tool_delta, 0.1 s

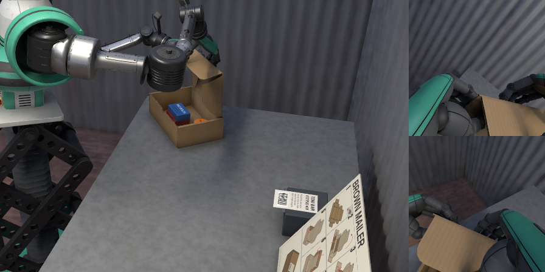R 6 720 1639, -33 92 22, 88 22 42, 67, tips 15 3 124, 21 85 125, 4 84 126, -13 85 121, -27 87 109. L 1 748 1701, 42 27 -87, -90 0 -43, 6, tips 16 -37 123, 22 -58 125, 4 -59 124, -12 -60 122, -25 -62 109. Base. Camera 1727, 2 53 85, 100 -4 0

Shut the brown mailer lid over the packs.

R499501501500500500498t498503500i500500500m500500500r500500500 L500501497500500500498t500499499i500500500m500500500r500499500l500498500 B500500500
